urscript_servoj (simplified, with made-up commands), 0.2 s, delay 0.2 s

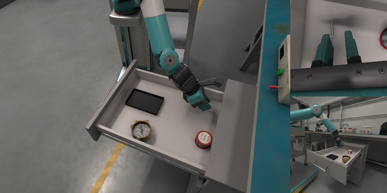R joints -32 64 82 -31 7 125, 667 330 67, 5 64 -77, 99 9 13, 24. Torso joints 411. Camera 1120 208 673, -59 -17 -79, -20 98 -6
servoj([-0.5518, 1.1212, 1.4317, -0.5467, 0.1173, 2.1884])
rq_move(189)
set_torso([0.411])

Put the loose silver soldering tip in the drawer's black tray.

servoj([-0.5831, 1.1723, 1.3759, -0.5829, 0.1016, 2.3866])
